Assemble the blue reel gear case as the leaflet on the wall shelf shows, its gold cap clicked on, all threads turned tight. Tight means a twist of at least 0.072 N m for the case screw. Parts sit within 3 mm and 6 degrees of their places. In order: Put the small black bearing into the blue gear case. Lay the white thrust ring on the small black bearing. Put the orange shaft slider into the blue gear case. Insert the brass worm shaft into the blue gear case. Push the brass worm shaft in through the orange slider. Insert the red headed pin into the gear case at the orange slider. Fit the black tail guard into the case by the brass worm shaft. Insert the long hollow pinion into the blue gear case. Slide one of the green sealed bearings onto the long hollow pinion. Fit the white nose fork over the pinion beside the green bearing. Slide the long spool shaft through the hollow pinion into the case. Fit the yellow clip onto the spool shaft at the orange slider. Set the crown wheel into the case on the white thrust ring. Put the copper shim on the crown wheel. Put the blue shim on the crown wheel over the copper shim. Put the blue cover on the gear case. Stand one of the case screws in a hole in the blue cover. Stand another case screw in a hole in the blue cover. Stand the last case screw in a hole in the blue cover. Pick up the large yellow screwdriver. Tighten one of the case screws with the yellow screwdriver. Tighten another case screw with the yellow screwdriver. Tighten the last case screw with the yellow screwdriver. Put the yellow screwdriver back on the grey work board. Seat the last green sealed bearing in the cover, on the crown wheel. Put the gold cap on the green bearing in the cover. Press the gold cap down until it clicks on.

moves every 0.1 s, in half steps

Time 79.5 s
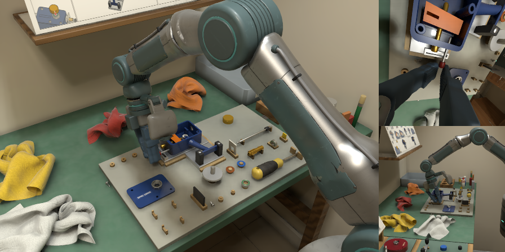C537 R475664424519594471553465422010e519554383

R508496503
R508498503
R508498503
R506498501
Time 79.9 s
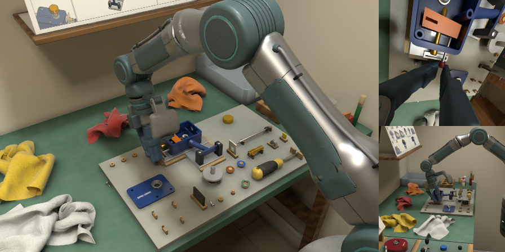C537 R476664425519594471553465422010e519554384

R506496501
R506498501
R508498503
R507498504
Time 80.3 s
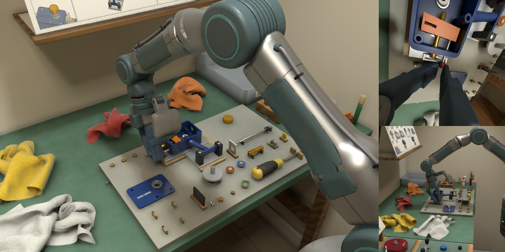C537 R477664425519594471553465422010e520553384

R507496504
R508496503
R508498503
R506498501
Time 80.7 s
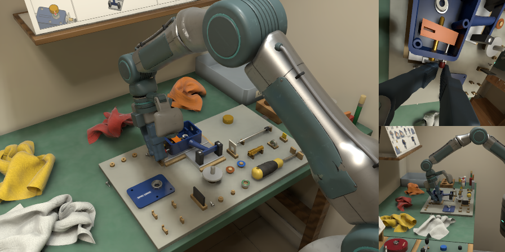C537 R479664426519594471553465422010e521553384

R506498501
hold
hold
hold
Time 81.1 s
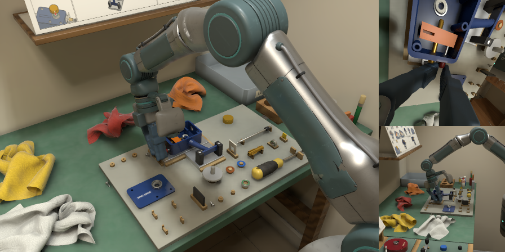C537 R479664427519594471553465422010e521553385

R501498498502500501505
hold
R501496498
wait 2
R501498498
